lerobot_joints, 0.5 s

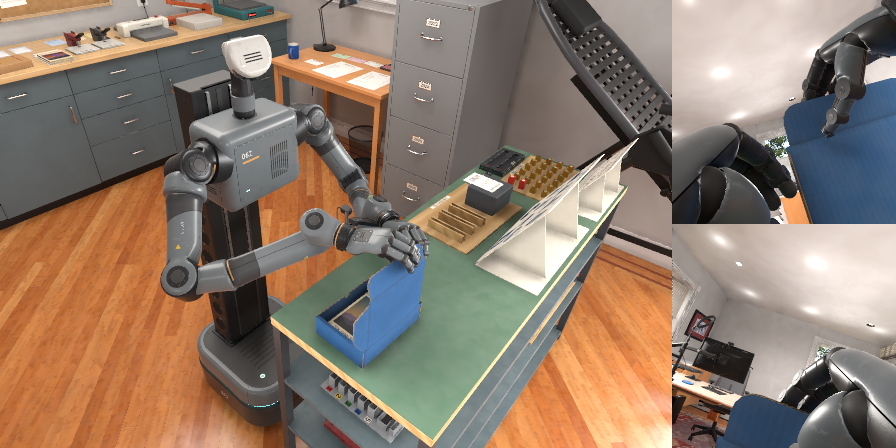R joints 35 42 -39 114 -7 -45 78, 663 -53 1093, 66 41 -64, 70 -2 71, 29, tips 17 24 124, 26 69 125, 6 69 125, -15 69 121. L joints 14 31 -35 110 -38 -22 86, 614 33 1006, 69 -50 -52, -60 2 -80, 29, tips 17 -24 124, 26 -69 125, 6 -69 124, -15 -69 121. Torso joints 621. Base. Camera 1074 -770 1786, -53 61 -59, 75 67 1
{"right_j1.pos": 35.3, "right_j2.pos": 42.2, "right_j3.pos": -38.9, "right_j4.pos": 113.9, "right_j5.pos": -7.3, "right_j6.pos": -44.7, "right_j7.pos": 78.3, "right_grip.pos": 30, "right_thumb_x.pos": 17.0, "right_thumb_y.pos": 23.8, "right_thumb_z.pos": 123.7, "right_index_x.pos": 25.5, "right_index_y.pos": 69.0, "right_index_z.pos": 124.8, "right_middle_x.pos": 5.6, "right_middle_y.pos": 69.3, "right_middle_z.pos": 124.5, "right_ring_x.pos": -14.5, "right_ring_y.pos": 68.9, "right_ring_z.pos": 121.2, "left_j1.pos": 14.0, "left_j2.pos": 30.9, "left_j3.pos": -35.1, "left_j4.pos": 110.1, "left_j5.pos": -38.4, "left_j6.pos": -21.8, "left_j7.pos": 86.2, "left_grip.pos": 30, "left_thumb_x.pos": 17.4, "left_thumb_y.pos": -24.1, "left_thumb_z.pos": 124.0, "left_index_x.pos": 25.5, "left_index_y.pos": -69.3, "left_index_z.pos": 125.1, "left_middle_x.pos": 5.6, "left_middle_y.pos": -69.2, "left_middle_z.pos": 124.2, "left_ring_x.pos": -14.6, "left_ring_y.pos": -69.1, "left_ring_z.pos": 121.2, "t1.pos": 621.4, "forward.pos": 0.0, "left.pos": 0.0, "turn_left.pos": 0.0}

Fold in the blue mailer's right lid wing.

{"right_j1.pos": 31.3, "right_j2.pos": 50.6, "right_j3.pos": -34.2, "right_j4.pos": 125.1, "right_j5.pos": -1.4, "right_j6.pos": -47.6, "right_j7.pos": 78.4, "right_grip.pos": 30, "right_thumb_x.pos": 16.3, "right_thumb_y.pos": 23.4, "right_thumb_z.pos": 123.6, "right_index_x.pos": 25.8, "right_index_y.pos": 68.9, "right_index_z.pos": 124.8, "right_middle_x.pos": 5.6, "right_middle_y.pos": 69.8, "right_middle_z.pos": 124.2, "right_ring_x.pos": -14.8, "right_ring_y.pos": 69.0, "right_ring_z.pos": 121.4, "left_j1.pos": 22.0, "left_j2.pos": 37.2, "left_j3.pos": -41.9, "left_j4.pos": 120.2, "left_j5.pos": -25.6, "left_j6.pos": -38.4, "left_j7.pos": 82.1, "left_grip.pos": 30, "left_thumb_x.pos": 17.3, "left_thumb_y.pos": -24.0, "left_thumb_z.pos": 124.0, "left_index_x.pos": 25.6, "left_index_y.pos": -69.2, "left_index_z.pos": 125.1, "left_middle_x.pos": 5.6, "left_middle_y.pos": -69.0, "left_middle_z.pos": 124.2, "left_ring_x.pos": -14.7, "left_ring_y.pos": -69.5, "left_ring_z.pos": 120.8, "t1.pos": 620.7, "forward.pos": 0.2, "left.pos": 0.0, "turn_left.pos": 0.0}
